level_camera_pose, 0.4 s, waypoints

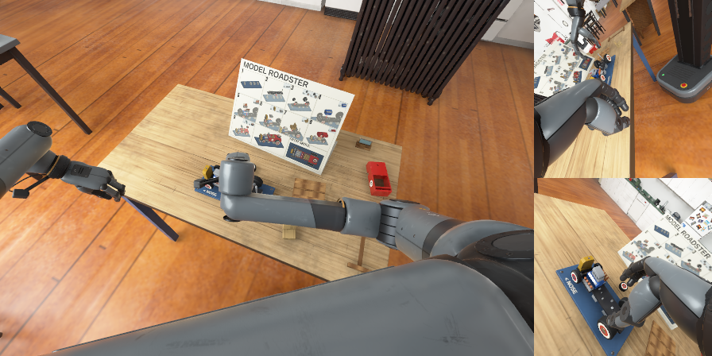R -97 601 381, -5 100 4, -5 -5 100, 70, tips 17 3 124, 27 90 124, 6 90 124, -13 40 67. L -486 632 332, 0 100 -1, -100 0 -5, 11, tips 17 -41 123, 25 -68 125, 6 -68 125, -14 -43 56. Base. Head -13 58. Camera 736, 0 85 53, 100 0 0
R476650345495600504495495600070t500500500i500500500m500500500r500500500 L379658333500600499400500495011t500500500i500500500m500500500r500500500 B500500500 E500500

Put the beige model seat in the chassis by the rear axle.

R488654335495600502453496588070 Li500501501 E501500
